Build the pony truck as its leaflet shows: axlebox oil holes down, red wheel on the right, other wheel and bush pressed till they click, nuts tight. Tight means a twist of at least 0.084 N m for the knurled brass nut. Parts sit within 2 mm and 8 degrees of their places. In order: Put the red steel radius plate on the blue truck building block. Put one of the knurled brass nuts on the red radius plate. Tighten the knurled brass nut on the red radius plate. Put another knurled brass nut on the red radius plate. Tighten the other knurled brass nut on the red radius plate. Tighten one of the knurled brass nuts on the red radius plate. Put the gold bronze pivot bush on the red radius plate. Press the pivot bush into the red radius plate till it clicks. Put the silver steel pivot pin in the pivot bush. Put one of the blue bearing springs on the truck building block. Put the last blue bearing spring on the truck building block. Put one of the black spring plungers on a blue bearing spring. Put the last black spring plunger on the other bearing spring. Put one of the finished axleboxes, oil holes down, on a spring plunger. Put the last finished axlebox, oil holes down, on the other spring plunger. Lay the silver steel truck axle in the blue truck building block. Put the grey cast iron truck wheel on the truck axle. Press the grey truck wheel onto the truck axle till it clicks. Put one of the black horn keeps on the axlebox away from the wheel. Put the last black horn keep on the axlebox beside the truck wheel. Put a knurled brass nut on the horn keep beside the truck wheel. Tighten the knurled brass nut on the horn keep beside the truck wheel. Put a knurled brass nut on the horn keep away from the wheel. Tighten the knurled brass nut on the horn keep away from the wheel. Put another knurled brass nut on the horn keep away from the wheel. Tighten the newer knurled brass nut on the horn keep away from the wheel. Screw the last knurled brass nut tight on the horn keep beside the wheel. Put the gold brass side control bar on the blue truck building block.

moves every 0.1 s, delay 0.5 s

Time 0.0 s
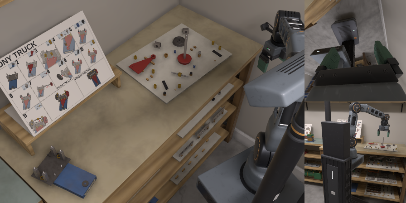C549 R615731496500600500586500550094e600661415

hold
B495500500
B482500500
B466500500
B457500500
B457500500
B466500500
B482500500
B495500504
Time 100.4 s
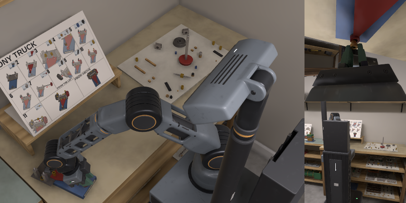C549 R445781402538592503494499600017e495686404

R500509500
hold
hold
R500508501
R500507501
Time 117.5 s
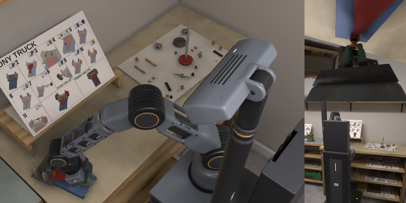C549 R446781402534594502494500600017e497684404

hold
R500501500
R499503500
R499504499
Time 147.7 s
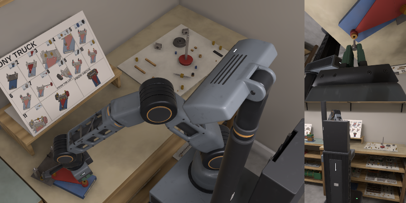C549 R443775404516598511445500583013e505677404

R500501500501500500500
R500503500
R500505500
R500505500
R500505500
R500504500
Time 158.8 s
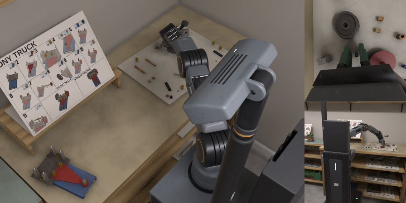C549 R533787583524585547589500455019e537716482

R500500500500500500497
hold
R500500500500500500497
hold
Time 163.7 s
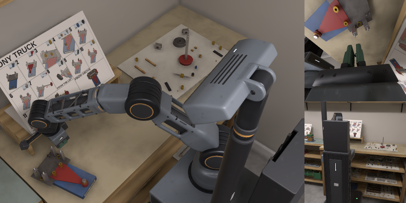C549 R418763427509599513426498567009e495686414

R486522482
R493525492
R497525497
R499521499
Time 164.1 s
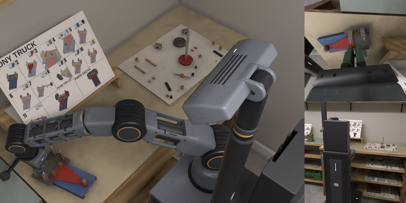C549 R403768407505599512411499546009e484700405

R499514500
R500507500
hold
hold
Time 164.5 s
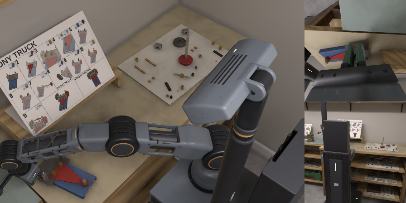C549 R397777400505599512411499545009e479713401

hold
hold
hold
hold
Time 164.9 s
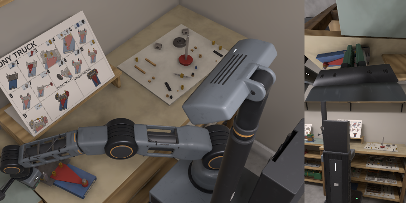C549 R397782400505599512411499545009e478716401

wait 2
R501500501
R501501502
R502503504
R503505505
R503505505
R503504505
R502504503
R501504502
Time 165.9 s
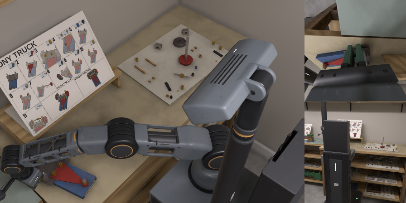C549 R397782400504599511411499545009e478716401

R501504501
R500503501
R500502500
R500502499
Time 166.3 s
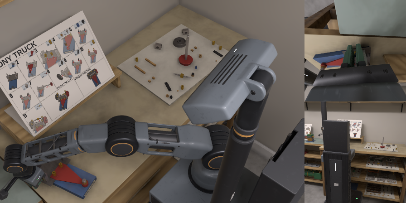C549 R398784402504599511411499545009e478714402

R500502499
hold
hold
hold
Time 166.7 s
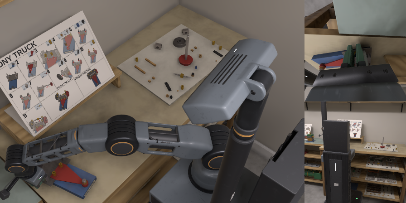C549 R399786403504599512411499545009e478714402

hold
R500501499
R500500499
hold
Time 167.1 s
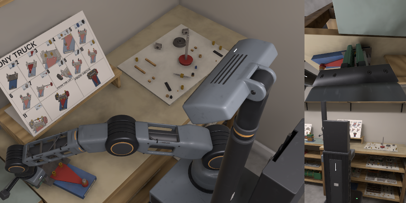C549 R399786403504599512411499545009e478714402

hold
R499500499499500500511
hold
hold
R500501500
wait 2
R499501499
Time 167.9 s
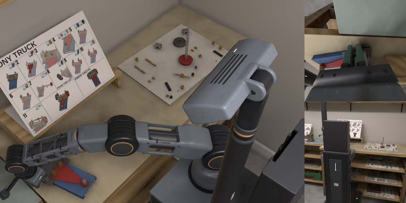C549 R399786403505599511411499545009e478714402

R499503497
R498505496
R498505496
R498504497
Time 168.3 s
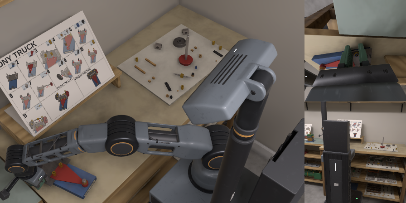C549 R399786403505599511411499545020e478714402

hold
hold
hold
R500500500500500500496
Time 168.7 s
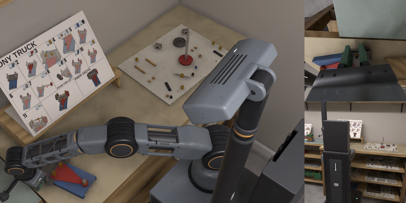C549 R398787401505599511411499545020e478716402

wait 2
R500500500500500500496
R500500500500500500496
R501500500500500500496
R501500500500500500497
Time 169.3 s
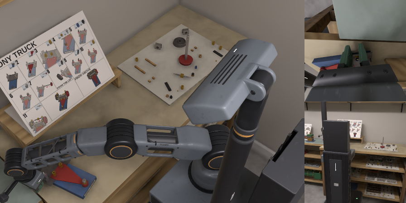C549 R398788401505599511411499545020e477717401

R500500500500500500497
hold
hold
hold
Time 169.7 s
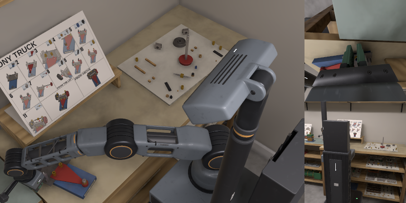C549 R398788401505599511411499545012e477717401

hold
R500500501
R501500502
R501499503
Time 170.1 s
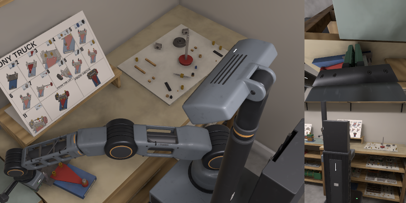C549 R398788401505599511411499545005e477717401

R501498502
R501497502
R501497501
R501496502
R501496501
R501496502
R501497502
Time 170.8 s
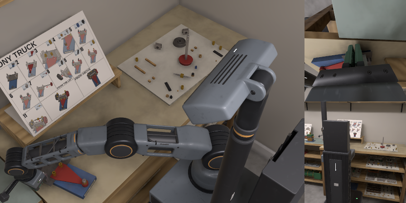C549 R398788402505599511411499545005e478717402

hold
R501500502
hold
hold
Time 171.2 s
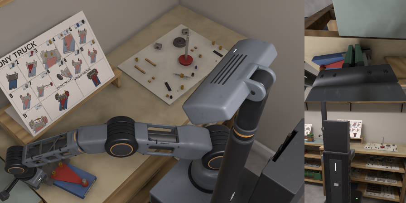C549 R399786402505599511411499545005e478715402

hold
R500499500
R499499497
R497498494
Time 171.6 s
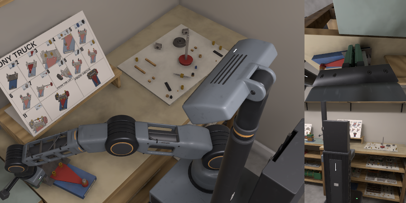C549 R399786403505599511411499545005e478714402

R497498493
R497498494
R498499496
hold
hold
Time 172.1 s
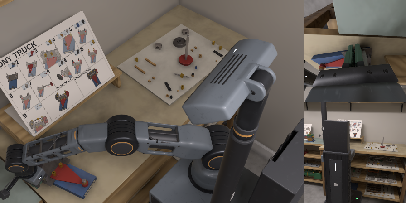C549 R399786403505599511411499545005e478714402

hold
hold
R500495500
R500489500
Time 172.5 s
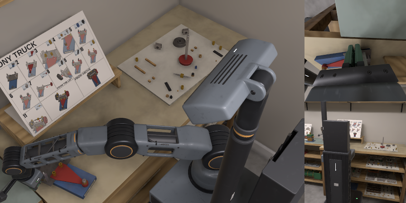C549 R398785400505599511411499545005e478717401

R501479500
R502469501
R505459505500501500500
R509454510500502501521
R516453519500505503500
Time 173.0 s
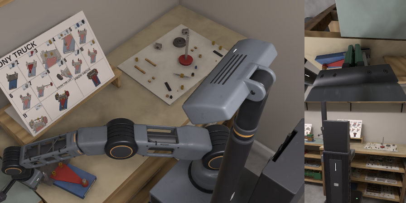C549 R397784400505599511411499545005e478716401

R523454526500508505500
R531459534500510506500
R536466539500511506500
R540472543500512506500
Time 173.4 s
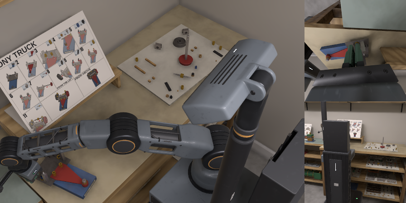C549 R399770401504599511411499546005e480710402

R542476546500512506500
R543481547500512506500
R543485547499512506500
R544488548499512506500
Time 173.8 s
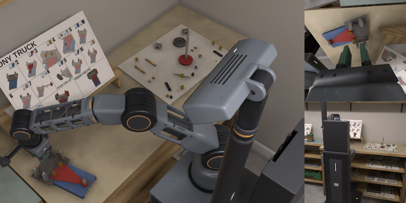C549 R410752413498599511417492556026e492689407

R544489548499512506500
R544491548498511506500
R544493549498511506500
R545495549498512506500
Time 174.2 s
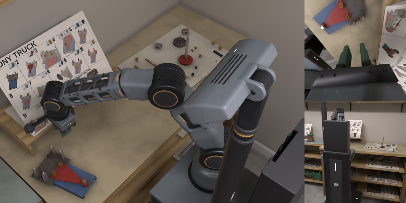C549 R427742432490599511430485569026e511672413

R545496549498512507500
R545498549498511507500
R545499549497511506500
R545499549497512506500
